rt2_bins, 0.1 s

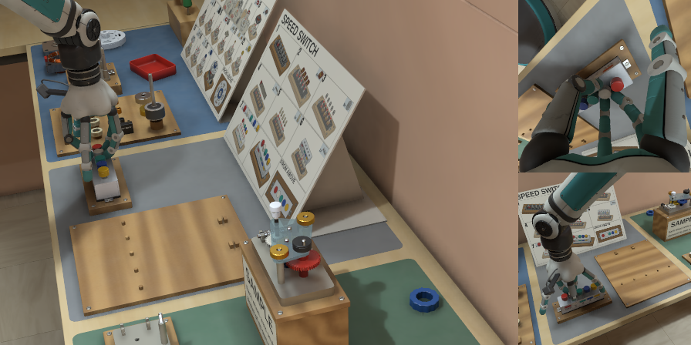R 511 457 872, 0 0 -100, 100 -8 0, 19, tips 0 -17 147, 94 -30 143, 11 15 146, -10 15 147, -90 -30 145. Camera 335 -1027 1642, 28 82 -50, 93 -35 -6

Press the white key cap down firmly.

0 128 128 129 128 128 128 201 128 125 128 132 126 125 130 131 128 126 130 128 122 126 124
